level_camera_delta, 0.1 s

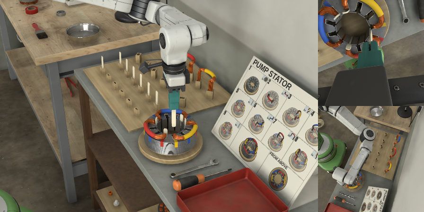R 37 815 1248, 1 100 0, 19 0 -98, 2. Base. Camera 1007, -1 55 84, 100 1 0

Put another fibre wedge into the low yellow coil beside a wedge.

R500510499500500501498 B500500500
